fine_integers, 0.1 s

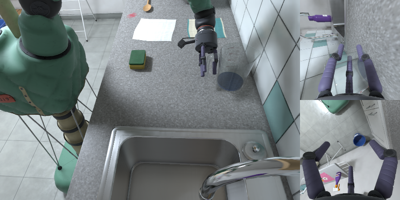R 493 40 280, 0 0 -100, 0 100 0, 102. L 48 700 73, 91 1 -42, -36 -51 -78, 38. Camera 634 577 618, -63 -11 -77, -8 99 -8
49313,4033,28022,1,-31396,22,10194,4810,70018,7340,-19754,11224,-12491,3802

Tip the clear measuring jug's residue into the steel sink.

49294,4017,28037,-3,-31402,4,10197,5143,70075,7168,-19763,11217,-12484,3509
